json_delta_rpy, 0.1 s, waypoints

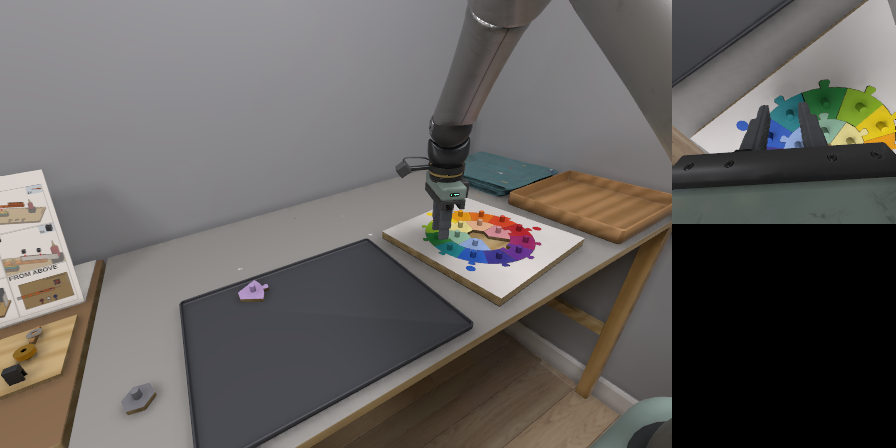R 535 -148 81, 0 0 -100, 90 -44 0, 32. Base. Camera 95 323 437, 79 -39 -47, -47 -88 -7

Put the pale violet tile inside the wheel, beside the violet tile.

{"arm": {"position": {"x": 10.9, "y": 32.9, "z": -2.6}, "rotation": {"roll": 0.0, "pitch": 0.1, "yaw": 4.8}}, "base": {"forward": 0.0, "left": -0.6, "turn_left": 0.0}}
